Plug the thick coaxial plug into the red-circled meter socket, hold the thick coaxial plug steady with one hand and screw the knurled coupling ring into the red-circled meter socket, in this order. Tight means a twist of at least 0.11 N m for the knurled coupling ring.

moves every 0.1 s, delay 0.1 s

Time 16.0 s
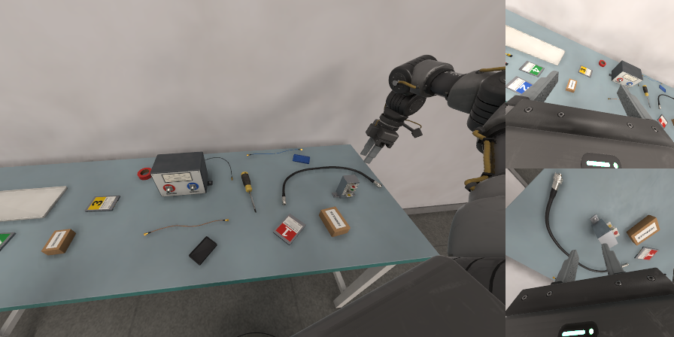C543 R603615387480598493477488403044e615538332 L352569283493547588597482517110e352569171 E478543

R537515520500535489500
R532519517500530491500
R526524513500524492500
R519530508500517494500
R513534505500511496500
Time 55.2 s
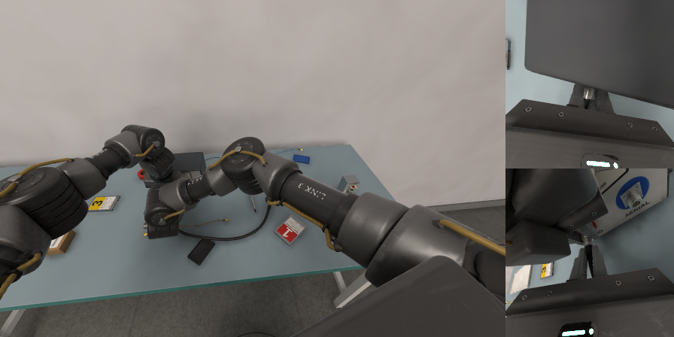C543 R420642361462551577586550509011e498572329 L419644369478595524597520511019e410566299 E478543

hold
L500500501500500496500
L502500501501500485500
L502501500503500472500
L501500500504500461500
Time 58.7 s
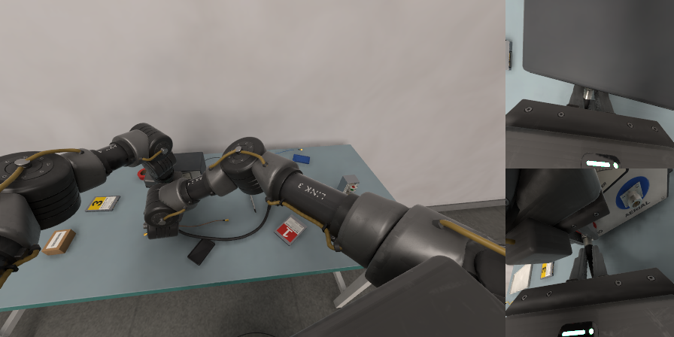C543 R420642361462551577586550509011e498572329 L419644369475594523597524511021e412559300 E478543

hold
L501500500501500493500
L503501501502500481500
L502501501503499468500
L502501501504500459500
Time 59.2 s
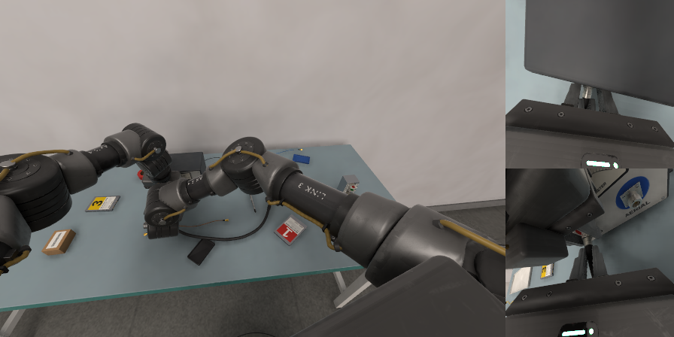C543 R419642361462551577586550509011e498572329 L419644369488596524599509511029e408559299 E478543

L502499500505500455500
L503498500506500454500
L503498501506500453500
L503498501506500453500
L502498502505500455500
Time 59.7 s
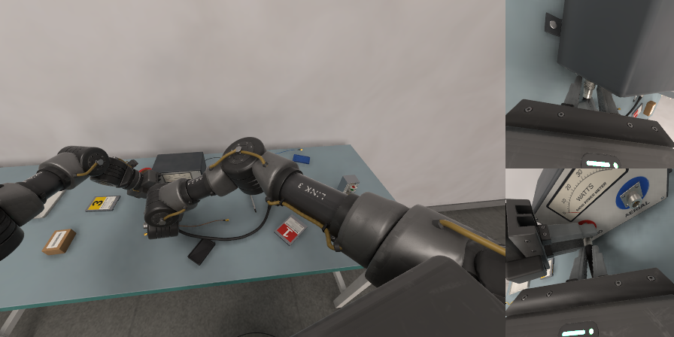C543 R420642361462551578586550509011e498572329 L421644369555577531579439509029e386571287 E478543

L502498502505499459500e525533505
L502498501504500471483
L501500498503500484500
hold
hold
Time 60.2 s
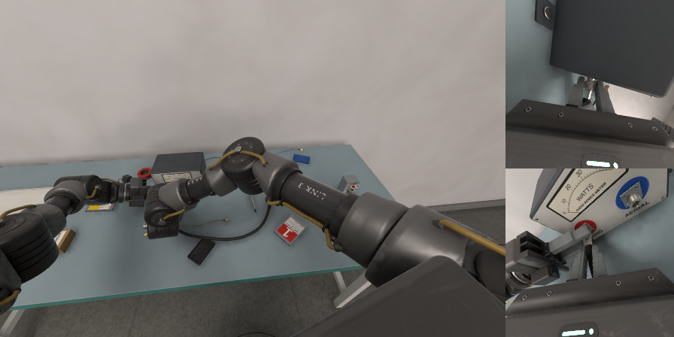C543 R420642361462551577586550509011e498572329 L421642369585540535541409505020e394584288 E478543

hold
hold
L499501500499500506500
L499502500497500516490e489484499
L499503500496500526500
L498503500496500533500
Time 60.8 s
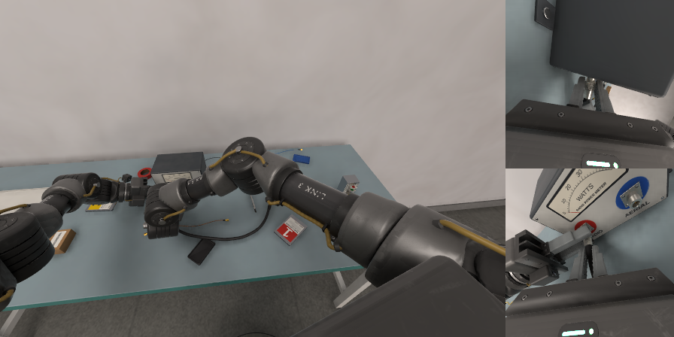C543 R420642362462551577586550509011e498572329 L421643370581546535548412506019e392582288 E478543

L497502499496501536500
L497502499496501537500
L497501499496501536500
L498501499496500536500
L498501499495500536500
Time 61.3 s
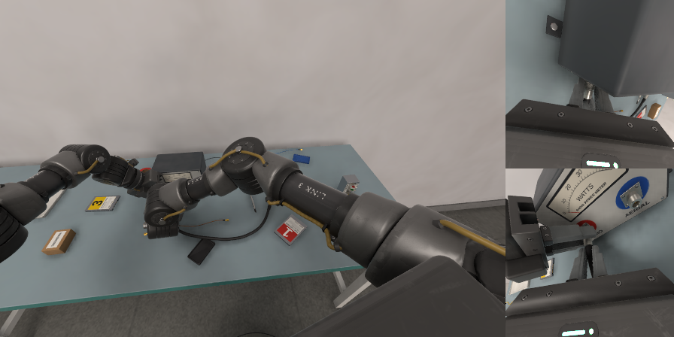C543 R420642361462551577586550509011e498572329 L420644369540586530589455510019e387570288 E478543

L498500499495500537500
L498500499496501535500
L498500500496501532500
L499499500497500522500
L500499500498500512500
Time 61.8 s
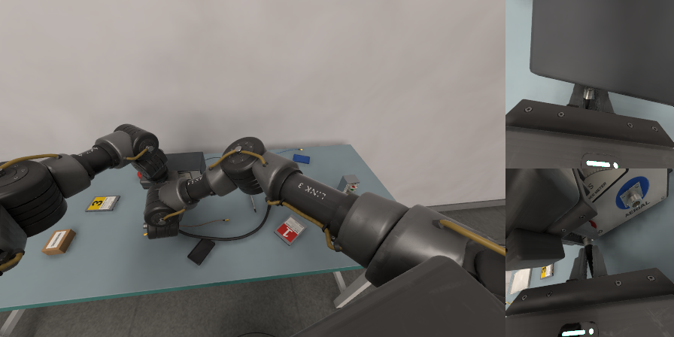C543 R420642361462551577586550509011e498572329 L419644369484596524598514511019e408561299 E478543

hold
L501499500500500500500
hold
L500500500500500500500
hold
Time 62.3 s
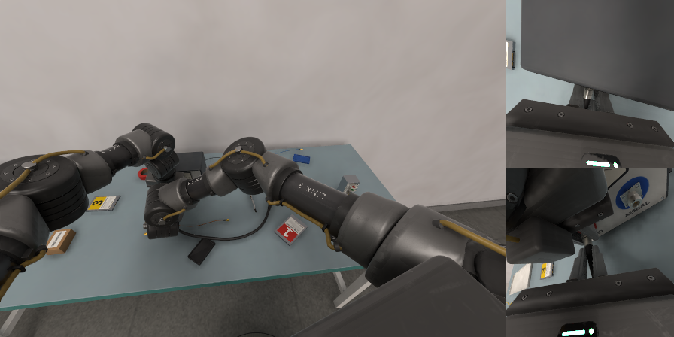C543 R420642361463551578586550509011e498572329 L419644369474594523596524511019e414561301 E478543

hold
hold
L501500500500500500510
hold
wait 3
L501500501501500489500
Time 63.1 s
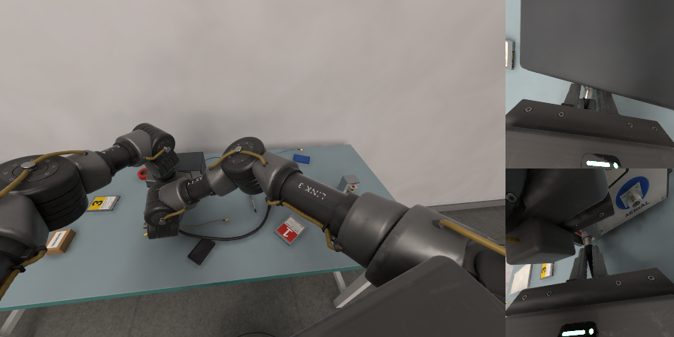C543 R420642361462551577586550509011e498572329 L419644369474594523596524511029e414561301 E478543

L502500501502500476500
L501500500504499464500
L502500499505500458500
L502499500505500454500
L503498501505500453500
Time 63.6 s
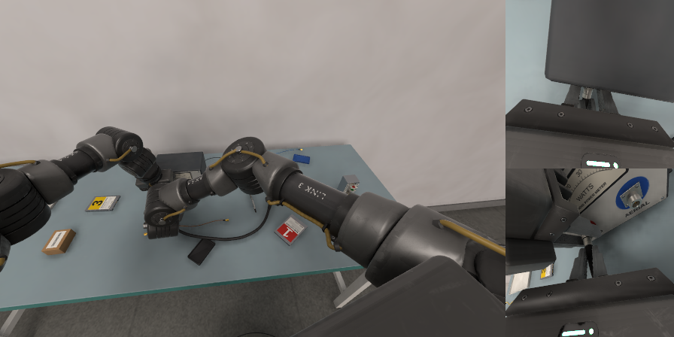C543 R420642361463551578586550509011e498572329 L420644369512596527598484511029e395565294 E478543

L503498502506500453500
L503498501506500454500
L502498501505499456500
L502497502505499462483
L501497501504500475500
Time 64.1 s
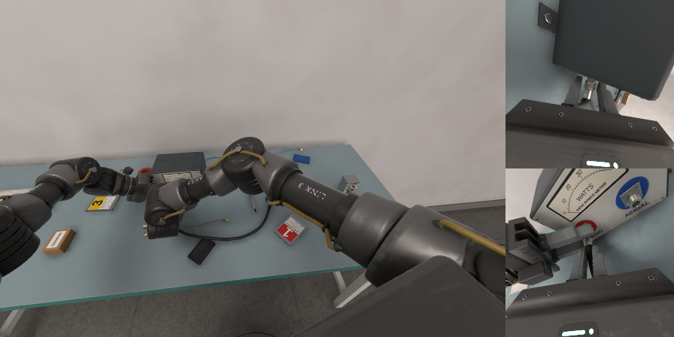C543 R420642361463551578586550509011e498572329 L422643369569564533565425508029e390578288 E478543

L500499499502501488500
hold
L499500500500500500500
L499501500499499508500
L499502500498499519490
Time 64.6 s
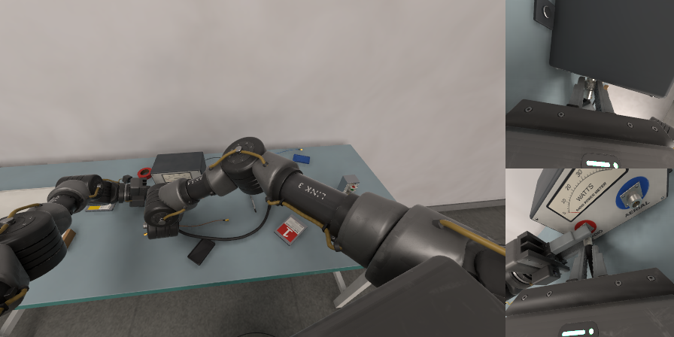C543 R420642361462551577586550509011e498572329 L422642369585540535541409505019e397584289 E478543

L499502499496500528500e474480492
L498502499496501533500
L498501499496501535500
L497500499496501536500
L498500499496501536500
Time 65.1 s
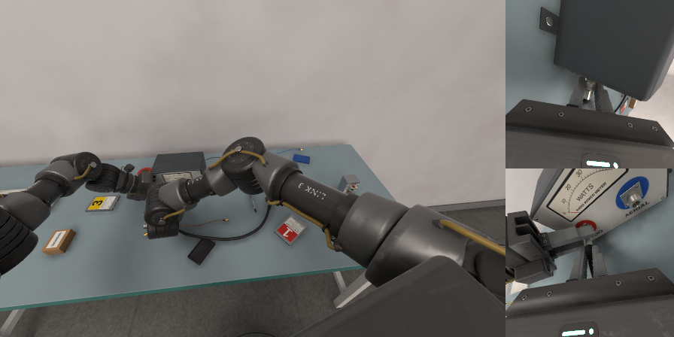C543 R420642361463551578586550509011e498572329 L421643370558575532577436509019e388576287 E478543

L498500499496500536500
L498500499496500536500
L499500499495500536500
L499499500495501534500
L499499500496501531510
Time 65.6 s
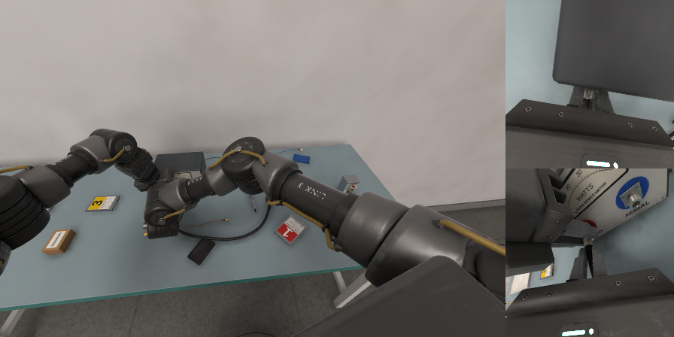C543 R420642361462551577586550509011e498572329 L420644369503596526599494512019e399565295 E478543

L500498500498500520500
L501498500499500510500
hold
L500501500
L501501500501500490500
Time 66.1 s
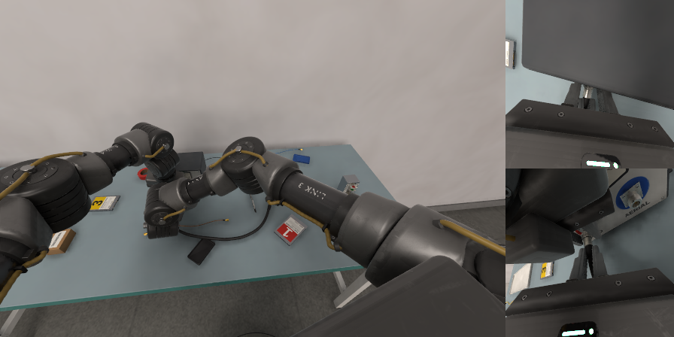C543 R420642361462551577586550509011e498572329 L419643369473594523596525511029e414563301 E478543

L502502500502500477500
L501501500504500465500
L502501500505500458500
L502499501505500455500
L503498501505500453500
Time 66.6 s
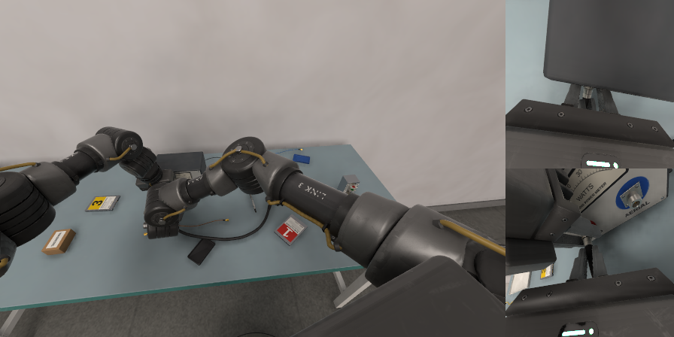C543 R420642361463551578586550509011e498572329 L420644369511596527598486511029e396566294 E478543

L503498502505500455500
L503499501505500456500
L503499501505499459500e517521504
L502498502505499462500
L501497501504500471483
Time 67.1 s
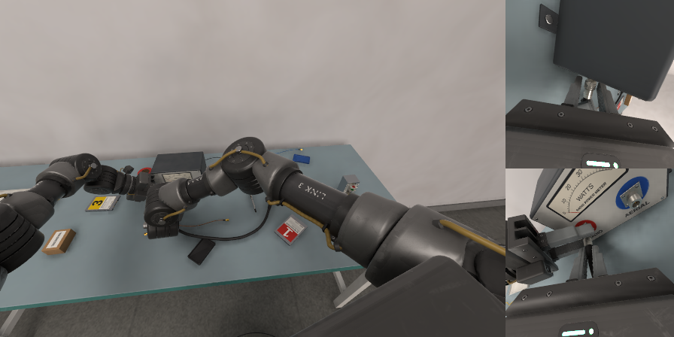C543 R420642361463551578586550509011e498572329 L422643369571562533563423508029e391578288 E478543

L501498499503501483500
hold
hold
hold
hold
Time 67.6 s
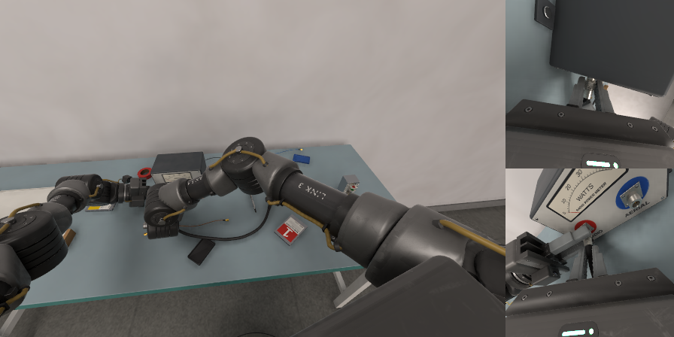C543 R420642361463551578586550509011e498572329 L422642369585539535540409505019e397584289 E478543

L500501501499500505500
L500502501498499515490
L500503501497500524500
L500503499496501529500e479485493
L499502498496501531500
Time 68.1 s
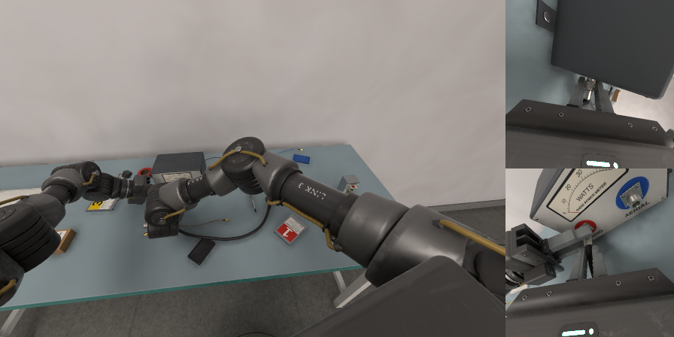C543 R420642362462551577586550509011e498572330 L421643370574557535559420507019e395580290 E478543

L498501499496501533500
L498501499496501535500
L498501499496501536500
L499500499496500537500
L499500499496500536500
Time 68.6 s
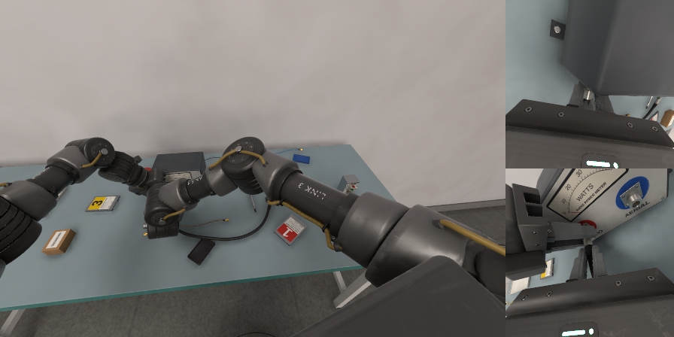C543 R420642361462551577586550509011e498572329 L420644369529591529594467511019e390573289 E478543

L499500499495500536500
L499499499496501533500
L500499499496501529510
L500499499498500518500
L501499499
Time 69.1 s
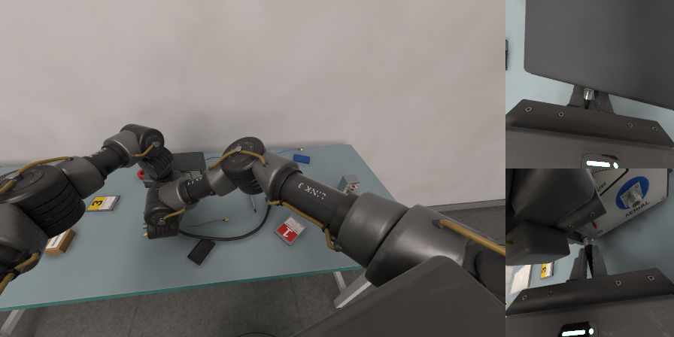C543 R420642361462551577586550509011e498572329 L419644369476594523597522511024e410565299 E478543

L499499500500500501500
L500501500500500497500
L501501500501500487500
L502501500502500474500
L502501500504500463500
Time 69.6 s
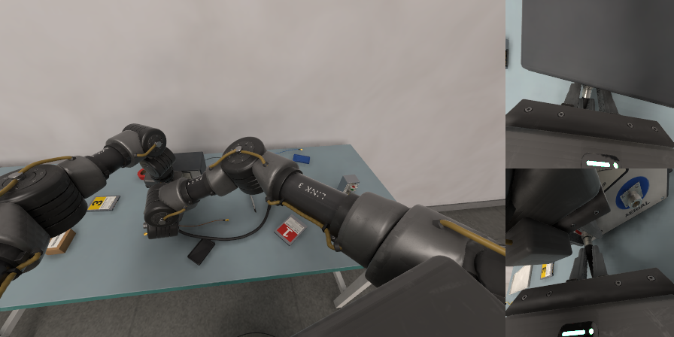C543 R420642361462551577586550509011e498572329 L420644369479595523598519511029e410565299 E478543

L502500501505500457500
L502499501506500454500
L503497502506500454500
L502499501505500458500
L502499501504500463500
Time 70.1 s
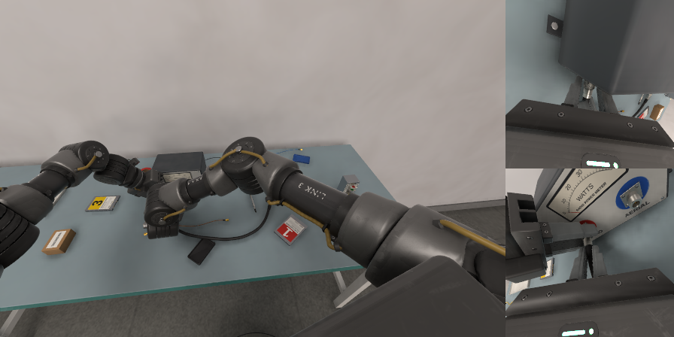C543 R420642361462551577586550509011e498572329 L421643369549581531584446510029e389575288 E478543

L503499501504499466500e518510508
L503498502505499467500e521514507
L501498501504500470483
L500498499502501481500
L500499499501501492500
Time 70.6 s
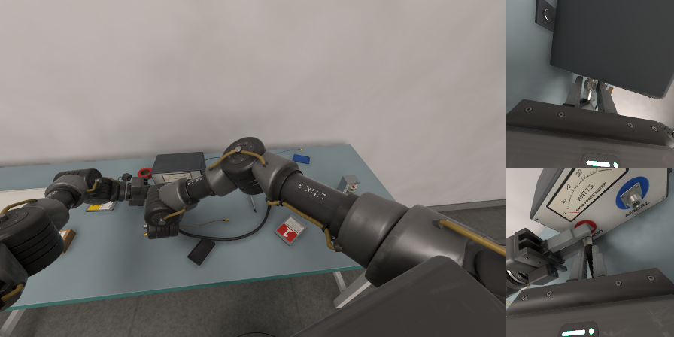C543 R420643361462551577586550509011e498572329 L421643370583542535544410505020e396582290 E478543

hold
L501501500500500502500
L500501501498499511500
L500502501497499520490e495480505
L499502501497500524500e502480508
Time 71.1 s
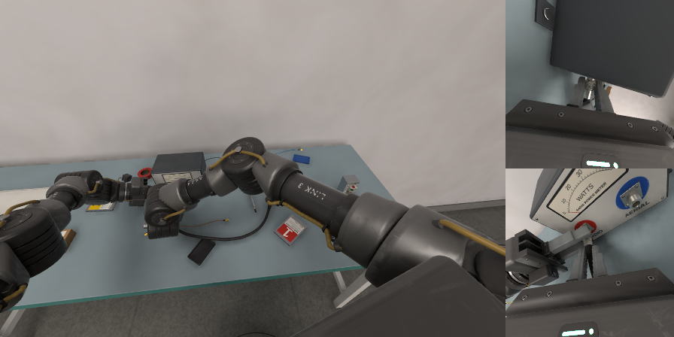C543 R420643362462551577586550509011e498572329 L421643370581547535548413506019e397583290 E478543

L500502500497501521500
L501502499497501519500e496498498
L500502499497501519500
L499501499497501525500
L498501499497500531500
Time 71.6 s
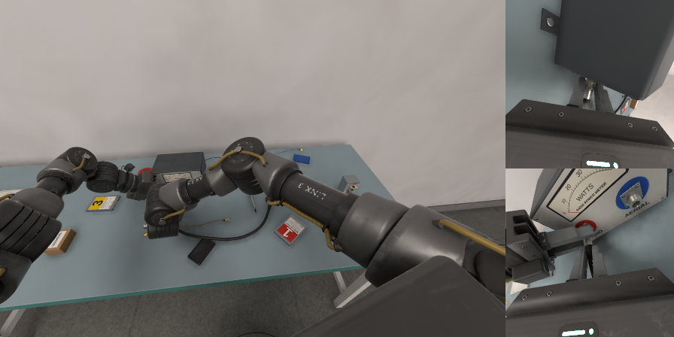C543 R420642361463551578586550509011e498572329 L421643370559574532576436509019e395578291 E478543

L498501499497500535500
L499501499496500536500
L499501499495501537500
R500500503 L498500499495501537500
L499500499496501534500
